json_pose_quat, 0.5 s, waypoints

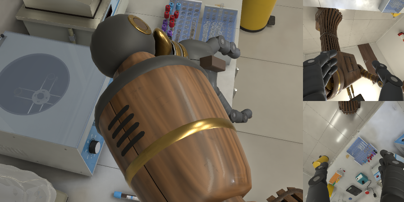R 651 37 452, 0 0 -100, 0 100 0, 126, tips 0 -75 145, 23 74 147, 0 74 147, -23 74 147. L 394 379 385, -21 -73 -66, 76 -54 36, 89, tips 0 58 146, 23 -49 147, 0 -49 147, -23 -49 147. Camera 223 644 809, 44 -27 -86, -54 -84 -1
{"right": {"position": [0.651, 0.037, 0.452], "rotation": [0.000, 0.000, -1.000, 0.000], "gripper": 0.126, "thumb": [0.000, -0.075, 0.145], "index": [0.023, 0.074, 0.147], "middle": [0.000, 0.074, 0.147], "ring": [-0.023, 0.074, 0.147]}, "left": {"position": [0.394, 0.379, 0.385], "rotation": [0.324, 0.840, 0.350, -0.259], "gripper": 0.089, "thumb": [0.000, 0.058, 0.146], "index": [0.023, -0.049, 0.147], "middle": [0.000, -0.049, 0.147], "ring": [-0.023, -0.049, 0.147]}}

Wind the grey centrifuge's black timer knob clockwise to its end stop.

{"right": {"position": [0.651, 0.036, 0.452]}, "left": {"position": [0.407, 0.371, 0.360], "rotation": [0.420, 0.526, 0.496, -0.548], "gripper": 0.072, "thumb": [0.000, 0.050, 0.145], "index": [0.023, -0.042, 0.147], "middle": [0.000, -0.042, 0.147], "ring": [-0.023, -0.042, 0.147]}}
